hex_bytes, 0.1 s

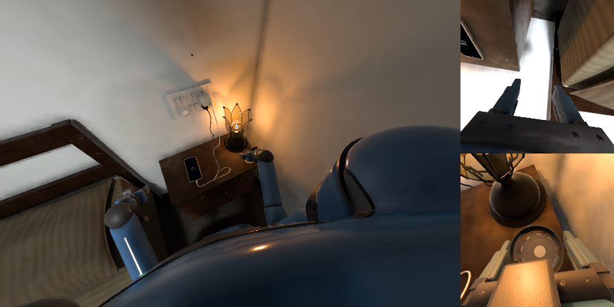R 117 775 507, -19 77 61, 95 0 30, 94. L -407 669 234, -30 74 60, -90 0 -44, 59. Base. Camera 1426, 0 84 55, 100 0 0

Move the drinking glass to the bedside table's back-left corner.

80080080080080080000F8008008008008008005FA800800800
